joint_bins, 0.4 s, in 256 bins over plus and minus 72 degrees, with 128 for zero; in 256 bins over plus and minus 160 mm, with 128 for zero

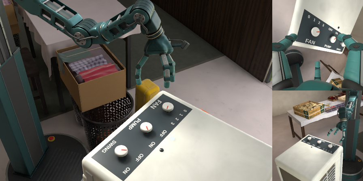R joints 11 61 69 13 -102 105, 692 -158 1230, 20 -49 -85, -52 -79 33, 125, tips 0 -71 153, 61 35 153, -62 36 153. Torso joints 811. Camera 817 -961 1896, -19 73 -66, 96 26 2

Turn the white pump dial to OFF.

138 124 129 114 148 137 216 128 128 128 128 128 128 128 128 128 128
